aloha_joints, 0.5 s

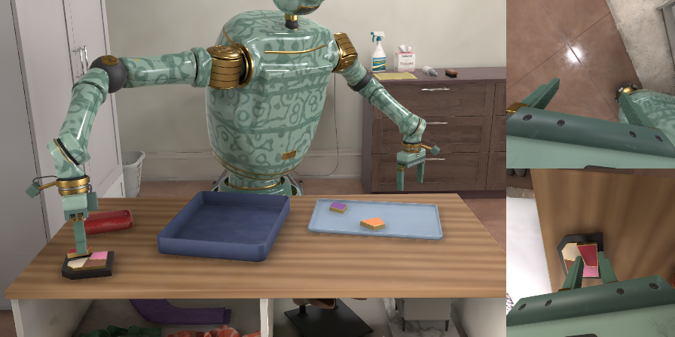R joints 96 107 -107 69 129 -66 89, 274 -742 680, 13 -5 -99, -89 43 -14, 28. L joints -30 55 17 113 73 -77 33, 286 491 512, 2 0 -100, 0 -100 0, 110. Torso joints 114. Camera 1398 -1224 1216, -72 63 -30, 67 75 -3
[-0.524, 0.967, 0.294, 1.968, 1.266, -1.341, 0.574, 1.00, 1.679, 1.873, -1.872, 1.210, 2.244, -1.145, 1.549, 0.25, 0.114]

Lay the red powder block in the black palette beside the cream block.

[-0.525, 0.967, 0.294, 1.968, 1.266, -1.341, 0.574, 1.00, 1.682, 1.863, -1.894, 1.201, 2.250, -1.125, 1.535, 0.23, 0.114]
